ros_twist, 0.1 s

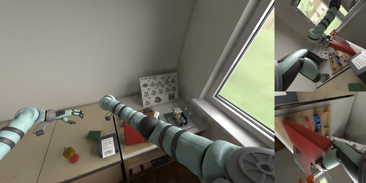R 501 -175 933, -64 -65 -41, 72 -30 -63, 0, tips 11 31 103, 16 43 104, 2 42 102. L 569 143 980, 7 -42 -91, -14 89 -43, 39, tips 13 -13 104, 18 -65 105, 3 -65 105. Base. Head -22 36. Camera 95 -31 1486, 73 -30 -62, -37 -93 2

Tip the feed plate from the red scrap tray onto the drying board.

right_twist: {linear: {x: 0.005, y: 0.003, z: -0.007}, angular: {x: -0.01, y: 0.11, z: -0.01}}
right_gripper: {position: 0.000}
right_thumb: {thumb_x: 0.000, thumb_y: 0.000, thumb_z: 0.000}
right_index: {index_x: 0.002, index_y: -0.010, index_z: -0.010}
right_middle: {middle_x: 0.000, middle_y: 0.000, middle_z: 0.000}
left_twist: {linear: {x: 0.000, y: 0.000, z: 0.000}, angular: {x: 0.00, y: 0.00, z: 0.00}}
left_gripper: {position: 0.039}
left_thumb: {thumb_x: 0.000, thumb_y: 0.000, thumb_z: 0.000}
left_index: {index_x: 0.000, index_y: 0.000, index_z: 0.000}
left_middle: {middle_x: 0.000, middle_y: 0.000, middle_z: 0.000}
cmd_vel: {linear: {x: 0.000, y: 0.000}, angular: {z: 0.00}}
head: {pan: 0.00, tilt: 0.00}
